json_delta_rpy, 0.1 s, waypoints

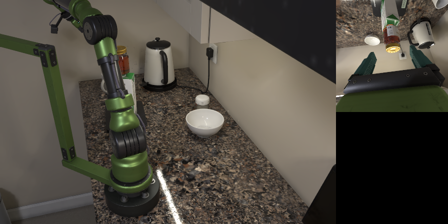R 299 320 370, 48 -38 -79, 62 78 0, 94. Camera -599 -469 763, 74 42 -52, 49 -87 -1

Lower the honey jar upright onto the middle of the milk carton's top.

{"arm": {"position": {"x": -2.4, "y": 1.8, "z": 4.9}, "rotation": {"roll": -0.1, "pitch": 0.0, "yaw": 0.0}}}
